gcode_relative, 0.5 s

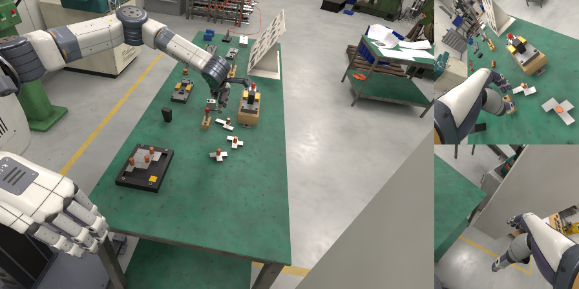R 432 -157 315, 0 0 -100, 100 0 0, 96, tips 15 -12 123, 21 106 124, 4 106 125, -13 107 122, -28 104 102. L 588 502 119, 0 -1 -100, -7 -100 1, 25, tips 15 -26 124, 24 -67 125, 6 -67 125, -10 -40 66, -21 -39 59. Camera 659 -319 677, -6 73 -68, 98 17 9

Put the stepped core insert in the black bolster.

T2 G91 G1 X26.0 Y33.4 Z-53.3 A0.4 B0.2 C19.4 S25.3
